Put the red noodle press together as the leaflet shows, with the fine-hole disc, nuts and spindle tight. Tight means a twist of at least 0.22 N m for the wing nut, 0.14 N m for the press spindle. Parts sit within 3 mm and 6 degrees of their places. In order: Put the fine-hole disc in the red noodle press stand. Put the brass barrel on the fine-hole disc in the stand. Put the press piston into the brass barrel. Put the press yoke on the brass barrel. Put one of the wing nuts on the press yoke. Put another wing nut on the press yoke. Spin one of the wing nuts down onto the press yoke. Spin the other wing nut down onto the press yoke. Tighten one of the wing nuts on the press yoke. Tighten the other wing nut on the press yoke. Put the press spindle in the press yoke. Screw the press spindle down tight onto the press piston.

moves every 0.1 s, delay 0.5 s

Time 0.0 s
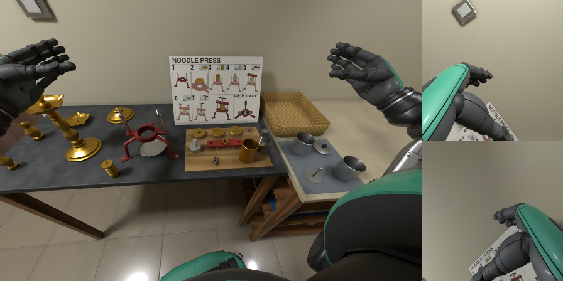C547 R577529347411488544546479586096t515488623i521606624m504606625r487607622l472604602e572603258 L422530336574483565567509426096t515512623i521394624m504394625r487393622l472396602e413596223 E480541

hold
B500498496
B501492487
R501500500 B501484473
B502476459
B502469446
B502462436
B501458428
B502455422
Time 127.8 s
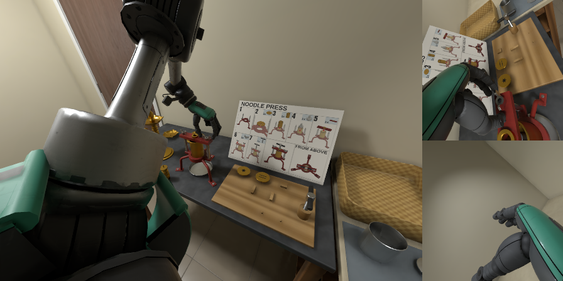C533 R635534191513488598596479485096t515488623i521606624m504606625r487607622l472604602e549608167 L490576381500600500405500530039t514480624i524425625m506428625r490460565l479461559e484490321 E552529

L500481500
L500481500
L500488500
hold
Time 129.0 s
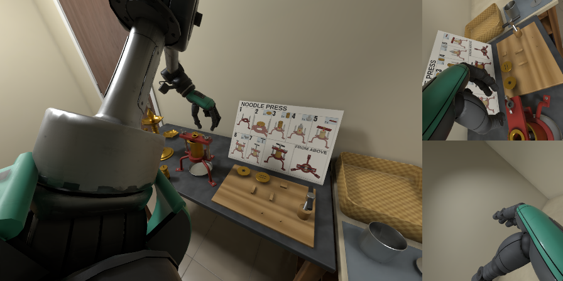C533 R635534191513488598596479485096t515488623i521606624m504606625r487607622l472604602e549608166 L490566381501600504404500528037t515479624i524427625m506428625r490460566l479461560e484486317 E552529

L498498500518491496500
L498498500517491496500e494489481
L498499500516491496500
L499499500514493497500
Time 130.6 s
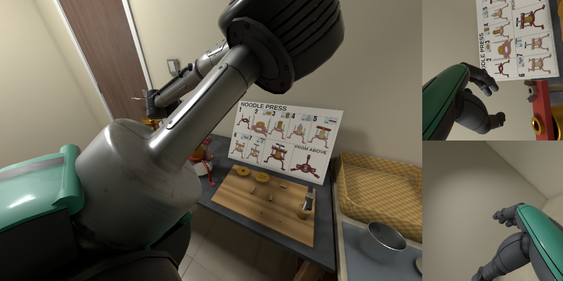C533 R635534191513488598596479485096t515488623i521606624m504606625r487607622l472604602e549608167 L488563384501564577401514490037t515479624i524427625m506428625r490460566l479461560e519499298 E552529

Le508515502
Le517534504
Le521548505
Le519551505
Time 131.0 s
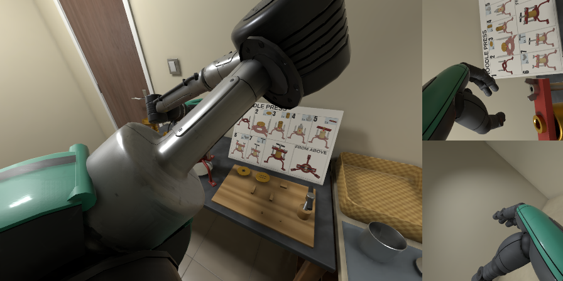C533 R635534191513488598596479485096t515488623i521606624m504606625r487607622l472604602e549608167 L488562385500562578402515489037t515479624i524427625m506428625r490460566l479461560e520501298 E552529

Le515553504
Le511555504
L500500500e506554504
Le501554504
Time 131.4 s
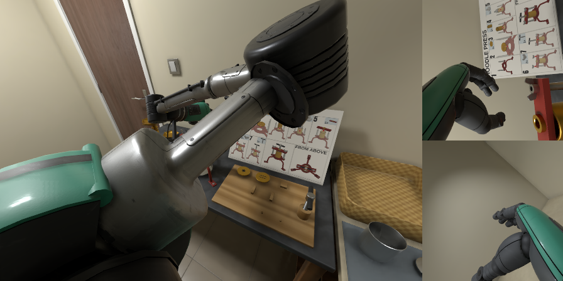C533 R635534191513488598596479485096t515488623i521606624m504606625r487607622l472604602e550608167 L488562385501562578402515489037t515479624i524427625m506428625r490460566l479461560e523507299 E552529

Le497553504
Le493553504
Le489553504
L500499500e484551503
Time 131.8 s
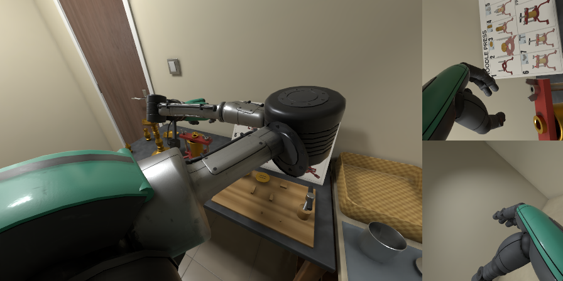C533 R635534191513488598596479485096t515488623i521606624m504606625r487607622l472604602e549608167 L488562384500563578402514489037t515479624i524427625m506428625r490460566l479461560e529527300 E552529

Le480550503
L500500500e477548502
Le473546503
L500500500501501499500e469543503
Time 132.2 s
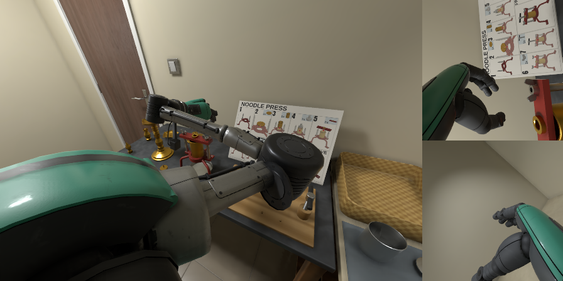C533 R635534191513488598597479485096t515488623i521606624m504606625r487607622l472604602e549608167 L488562384500563578402514488037t515479624i524427625m506428625r490460566l479461560e529549302 E552529

Le465541502
Le462539501
Le459536501
Le456533501
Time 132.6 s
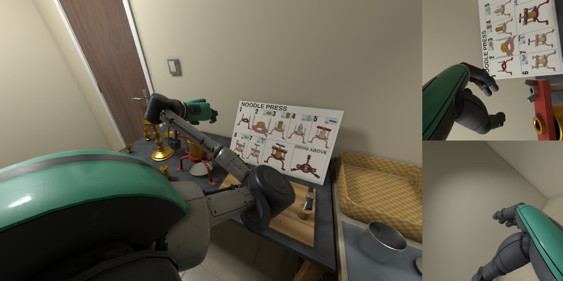C533 R635534191513488598597479485096t515488623i521606624m504606625r487607622l472604602e549608167 L488562384500563578402514488037t515479624i524427625m506428625r490460566l479461560e519573303 E552529

Le452530501
Le449526500
L500500500e455519499
L500500500500501500500e473510499
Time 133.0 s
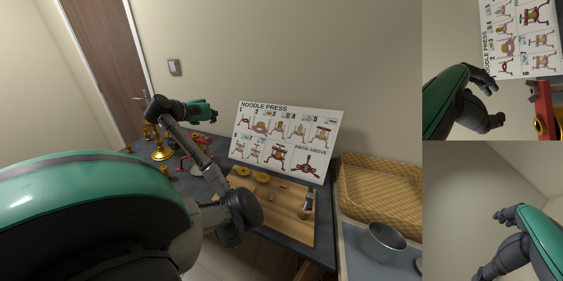C533 R635534191513488598596479485096t515488623i521606624m504606625r487607622l472604602e549608167 L488563384500562578402515489037t515479624i524427625m506428625r490460566l479461560e508586304 E552529

hold
hold
hold
Lt500504501i499495502m500505497
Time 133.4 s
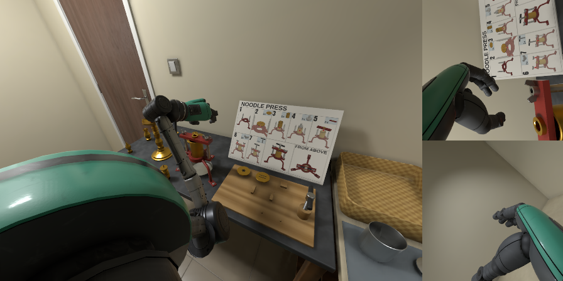C533 R635534191513488598597479485096t515488623i521606624m504606625r487607622l472604602e549608167 L488562384500562578402515489037t515479624i524427625m506428625r490460566l479461560e489598304 E552529

Lt500515502i497483502m499518486
Lt500525500i496474500m499528466
Lt501526498i495475497m500522458
Lt500519497i494484496m501508470
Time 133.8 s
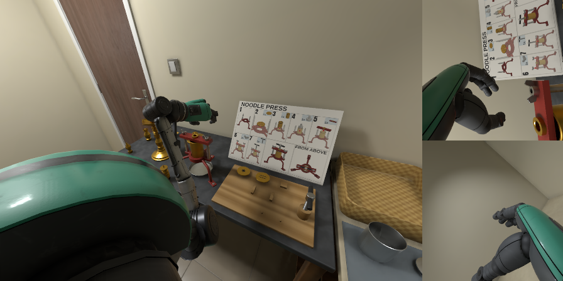C533 R635534191513488598596479485096t515488623i521606624m504606625r487607622l472604602e549608167 L488563385501562578402515489037t515479624i524427625m506428625r490460566l479461560e483600304 E552529

Lt500510498m501500484
Lt500504499m500500493
Lm500501496
hold
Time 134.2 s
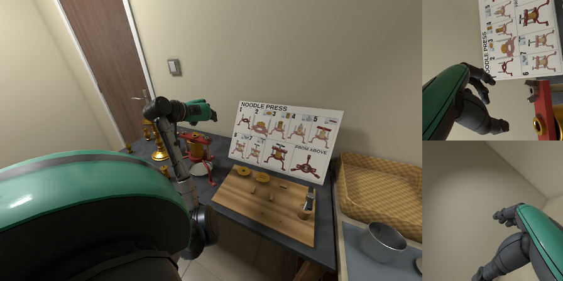C533 R635534191513488598596479485096t515488623i521606624m504606625r487607622l472604602e549608167 L488563385501562578402515489059t515502625i520401626m505455592r490460566l479461560e483600304 E552529

L501500499t500498501i500508502
L505501496498500500500t500493501i500515502e494503498
L512503491495501501500t500488501i500518501e486505498
L521506484490503501500t500486501i500513500e480504502
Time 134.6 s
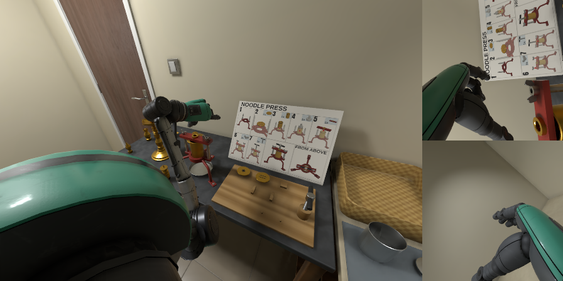C533 R635534191513488598596479485096t515488623i521606624m504606625r487607622l472604602e549608167 L488563385501562578402515489072t515512623i515394623m506456575r490460566l479461560e483600304 E552529

L529509479484506501500i500512500e479501506
L536511474479508500500i500511501e478497512
L540512472475511500500t500497498i500506500e479494516
L541514469475513499500t500492499i500505500e480494514
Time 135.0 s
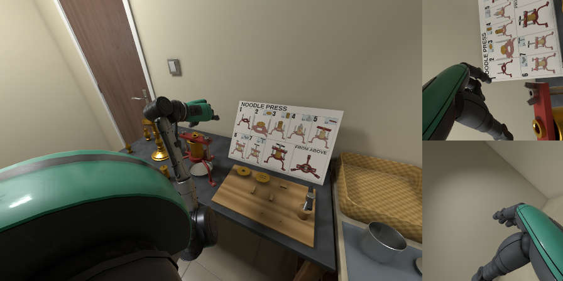C533 R635534191513488598596479485096t515488623i521606624m504606625r487607622l472604602e549608167 L489563384501564577402514489063t515509624i515406625m506456575r490460566l479461560e482601304 E552529

L541513469478514497500t500489500e481495510
L541514468483515496500t500494500i500501500e479498504
L542514468488515496500t500494500i500509499m500500499l500500499e477499502
L542514467493515498500t499500500i499500500m501500500l500500499e474498503
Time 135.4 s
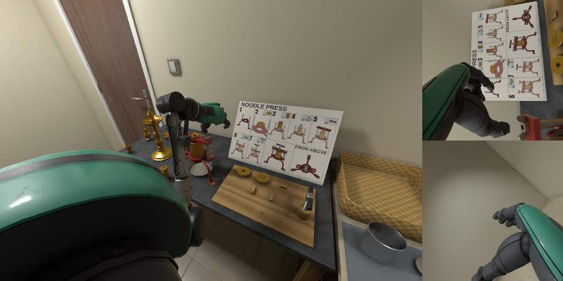C533 R635534191513488598596479485096t515488623i521606624m504606625r487607622l472604602e549608167 L501567374505579561401511494042t515496625i515422626m506456575r490460566l479461560e474601306 E552529

L543515467497514499500t500496500i500499500m501500500l500499500e480497503
L543515466498514501500m500500501l500500501
L544515466499513503500m499500500
L545514467497513506500
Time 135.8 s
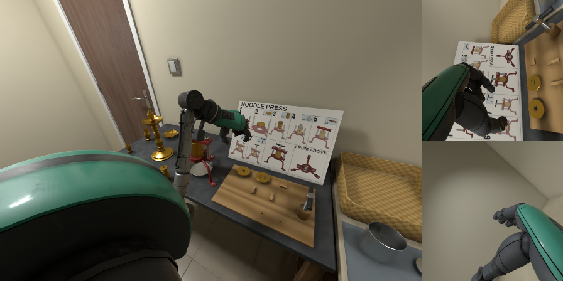C533 R635534191513488598596479485096t515488623i521606624m504606625r487607622l472604602e549608167 L518573361516592535401514510031t515486624i515424625m506457574r490460566l479461560e466600310 E552529

L545514467495512508500
L545513468491512510500e530486516
L545513469488510512500e535484515
L541512472488508511500e535485512
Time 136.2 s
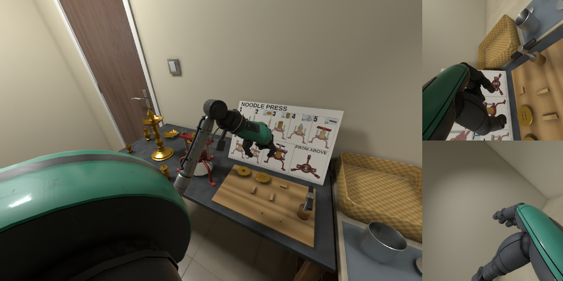C533 R635534191513488598596479485096t515488623i521606624m504606625r487607622l472604602e550608167 L536580347521594526405513528027t515483624i515425625m507457574r490460566l479461560e459599311 E552529

L536510475489507509500e529486509
L527507482492505505500e520489506
L518503488495503502500
L509502493497501500500
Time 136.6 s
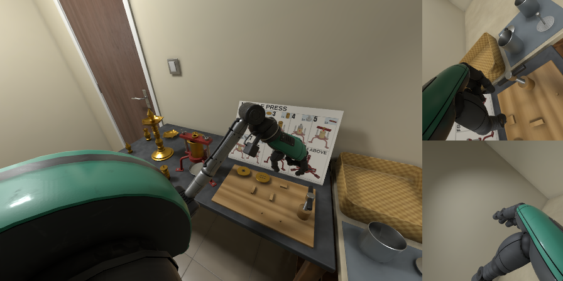C533 R635534191513488598596479485096t515488623i521606624m504606625r487607622l472604602e549608167 L553586333511598515409504542027t515482624i515425625m506457574r490460566l479461560e468596315 E552529

hold
hold
hold
L499507501t500499500
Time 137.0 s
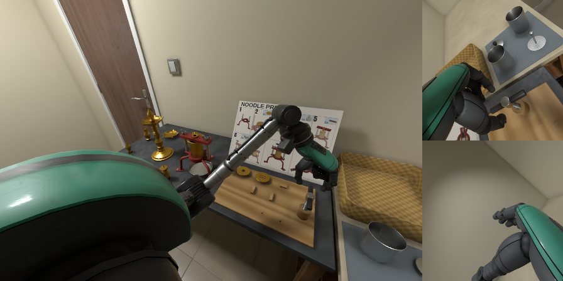C533 R635534191513488598596479485096t515488623i521606624m504606625r487607622l472604602e549608167 L565590324500600502413499549027t515482624i515425625m506457574r490460566l479461560e480590320 E552529

L498516502t500494499i500505499m500500499l500500499
L498522502t500498500i500502500m501500500
L499522501t500496500i500504500
L500519500t501491499i501509499m500500498r500500498l500499498
L500514500t500498500i500502500m499500500r499500500l501500500
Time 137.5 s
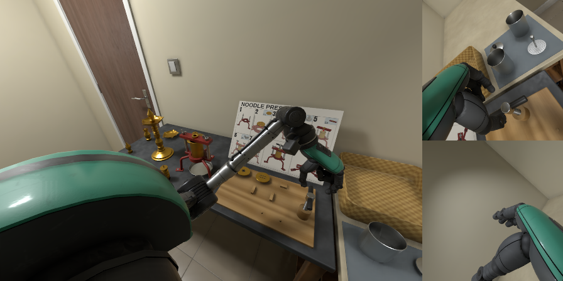C533 R635534191513488598596479485096t515488623i521606624m504606625r487607622l472604602e549608167 L567591323500600500413500550027t515482624i515425625m506457574r490460566l479461560e482589319 E552529

L499507500t499503500i499497500
Lm500500502r500500501l500500501
hold
Lt500501500
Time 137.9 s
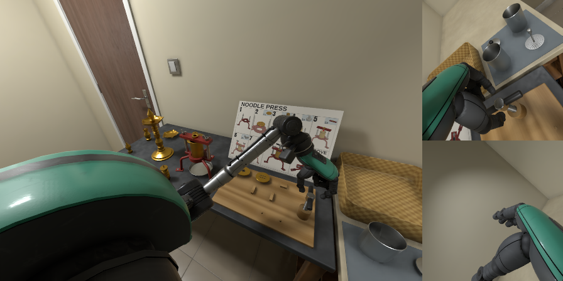C533 R635534191513488598596479485096t515488623i521606624m504606625r487607622l472604602e549608167 L566598323500600500413500550022t515479624i515428625m507457574r490460566l478461559e479592317 E552529

Lt500495500i500504500
hold
hold
Lt500496500i500504500
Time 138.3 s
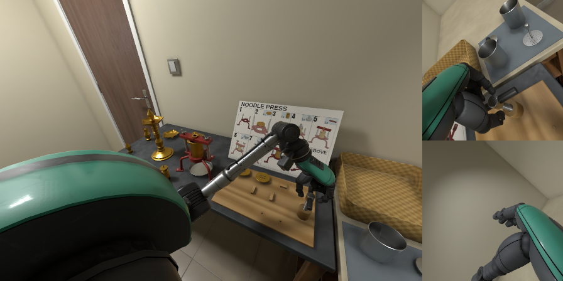C533 R635534191513488598596479485096t515488623i521606624m504606625r487607622l472604602e549608167 L566602323500600500413500550021t515478624i515428625m506457574r490460566l479461559e477593316 E552529

Li500504500
Lt500497500i500504500
Lt500497500i500504500
Lt500496500i500504500
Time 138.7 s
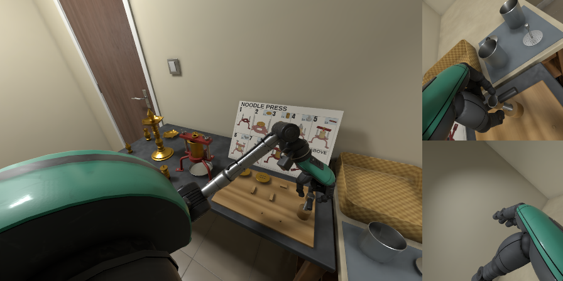C533 R635534191513488598596479485096t515488623i521606624m504606625r487607622l472604602e549608167 L566602323500600500413500550016t515475624i515431625m506457574r490460566l478461559e477593316 E552529

L500500500i500504500
Lt500498499i500503499
Lt501492497i502509497m500500497r500500498l501500499
Lt501485495i502514495r500500497l501500497
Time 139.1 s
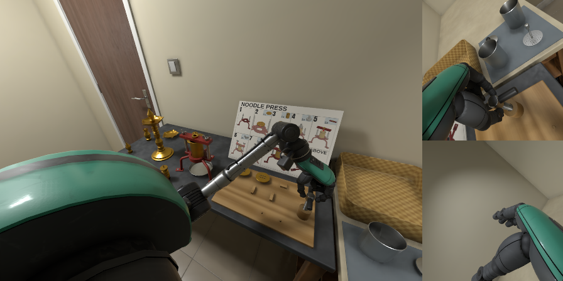C533 R635534191513488598596479485096t515488623i521606624m504606625r487607622l472604602e549608167 L566602323500600500413500550011t515471624i515435625m506457574r490460566l478461559e477593317 E552529

Lt501483495i502515495m500500497
Lm500500497r500500497l501500497
Lt502484495m500500497r500500497
Lm500500497l500500498
Lm500500497r500500497l500500498
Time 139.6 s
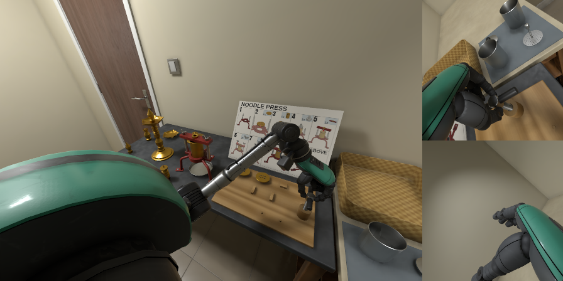C533 R635534191513488598596479485096t515488623i521606624m504606625r487607622l472604602e549608167 L566602323500600500413500550008t515470624i516437625m506457573r490460565l479461559e477593316 E552529

L500498500
L500491500m500500497r500499497l500499498
L500482500
L500469500m500500497l500499498
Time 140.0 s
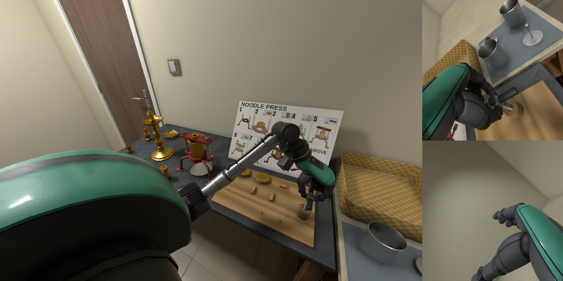C533 R635534191513488598596479485096t515488623i521606624m504606625r487607622l472604602e549608167 L566602323500600500413500550007t515469624i515438625m506456569r490460561l479461555e477593316 E552529

L498460501m500499498r499499499
L493454505500496500500e504479519
L485455511500492500500e491475526
L475461518500488500500m500499499r500499499l500499499e478476526
L466468523499486500500e468479522
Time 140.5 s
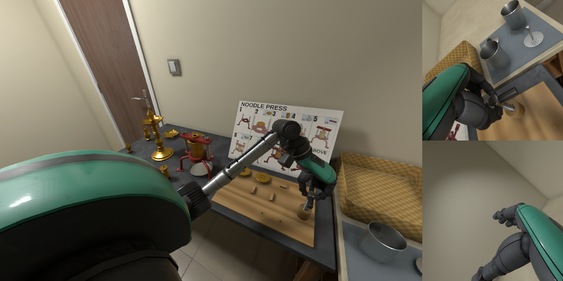C533 R635534191513488598596479485096t515488623i521606624m504606625r487607622l472604602e549608167 L566599323500600500413500550007t515469624i515437625m507456566r491459558l479460552e478592317 E552529

L461473527499483501500e461481518
L459477528499482501500e461485512
L459480529500480500500e462489508
L459481529500480500500e456484507
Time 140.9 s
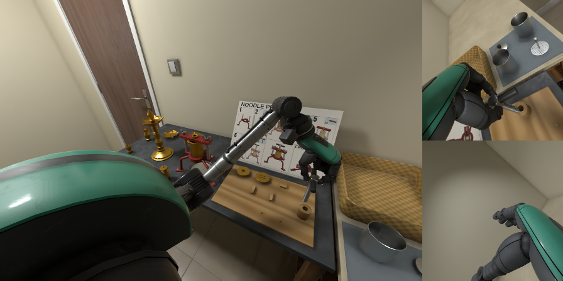C533 R635534191513488598597479485096t515488623i521606624m504606625r487607622l472604602e549608167 L563582325500600500411500545007t515469624i515437625m507455564r490458557l478459551e479585324 E552529

L459482530500478501500e456482505
L458480530500478501500
L458481530500477501500
L458482530500476501500e467487497
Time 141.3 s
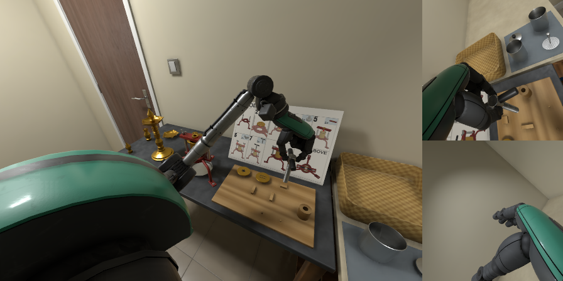C533 R635534191513488598596479485096t515488623i521606624m504606625r487607622l472604602e549608167 L549571336500600500403500524008t515469624i515437625m507455563r490458556l478458550e465577332 E552529

L458482530500476501500e467484496
L458482530500477500500e474488495
L458481530500477500500e478488495
L458482530500477501500e480488496
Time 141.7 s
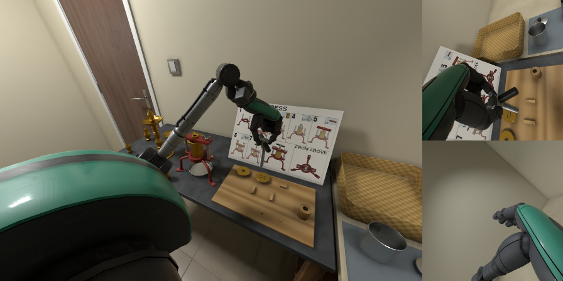C533 R635534191513488598596479485096t515488623i521606624m504606625r487607622l472604602e549608167 L530562349501600500400500490008t515469624i515437625m507455563r490458556l478458550e446570333 E552529

L458481530500477501500e485488497
L458482530500478501500e486488497
L458482530500480501500e486486497
L458484530500482501500e489488498
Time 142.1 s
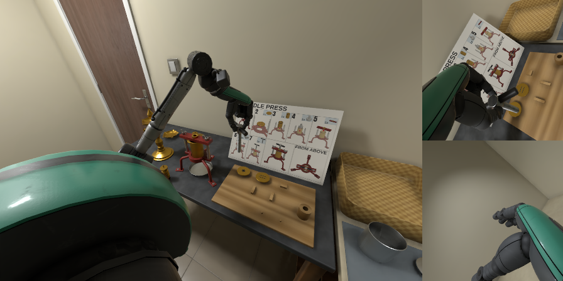C533 R635534191513488598596479485096t515488623i521606624m504606625r487607622l472604602e549608167 L516556360501600500407501463008t515469624i515437625m507455563r490458556l478458550e436566332 E552529

L459487530500483501500
L462493528500486501500
L468503523500489501500
L475512518500491501500
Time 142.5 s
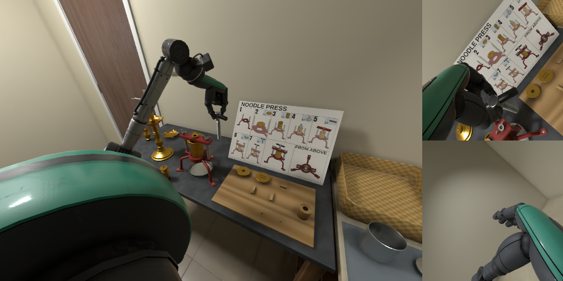C533 R635534191513488598596479485096t515488623i521606624m504606625r487607622l472604602e549608167 L499549372501600500423501436008t515469624i515437625m507455563r490458556l478458550e430562330 E552529

L484517511500494501500
L493516505500496501500
L498510501
hold
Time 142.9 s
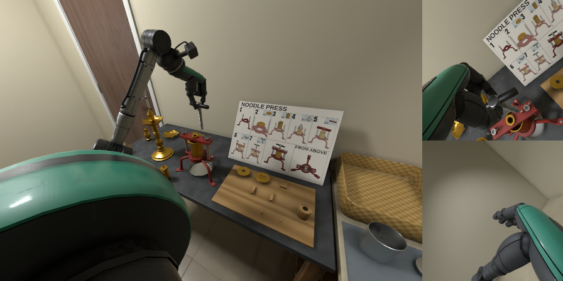C533 R635534191513488598596479485096t515488623i521606624m504606625r487607622l472604602e549608167 L483543383501600500440500420008t515469624i515437625m507455563r490458556l478458550e427559329 E552529

hold
hold
L500503498501500500500
L501506497502500499500
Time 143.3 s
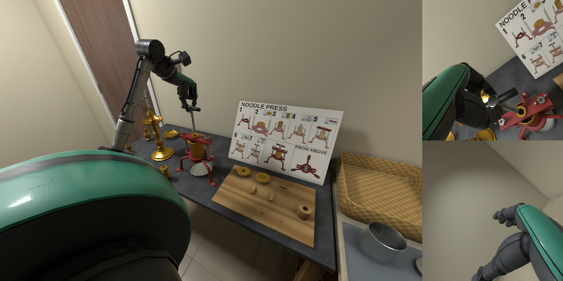C533 R635534191513488598596479485096t515488623i521606624m504606625r487607622l472604602e549608167 L476549388500600500448500415008t515469624i515437625m507455563r490458556l478458550e427564327 E552529

L501508497503500499500
L501507497
L500506498
L500505499
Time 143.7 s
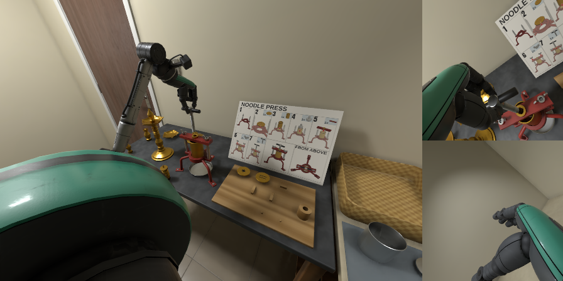C533 R635534191513488598596479485096t515488623i521606624m504606625r487607622l472604602e549608167 L476550388500600500448500414008t515469624i515437625m507455563r490458556l478458550e427565327 E552529

L500503500
L500501500500502500500
L500500499500511500500
L500501500500522500500t502486496i503516495r500499500
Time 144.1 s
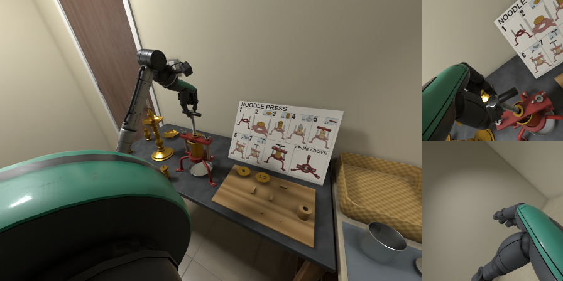C533 R635534191513488598596479485096t515488623i521606624m504606625r487607622l472604602e549608167 L476553387501600503448503414008t515469624i515437625m507455563r490458556l478458550e428569325 E552529

L500501500500535500500e493491501
L500501500500546500500
L500501500500554500500
L500501500500556499500e495466511
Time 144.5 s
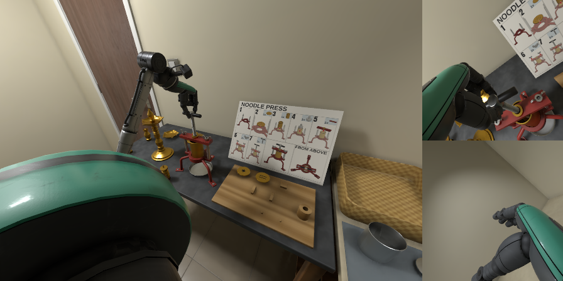C533 R635534191513488598596479485096t515488623i521606624m504606625r487607622l472604602e549608167 L476554387501600503447503415007t515468623i515437625m507455563r490458556l478458550e428571325 E552529

L501501500500550499500
L500501499500541499500e494459508
L500501499500524500500
L500500499500510500500
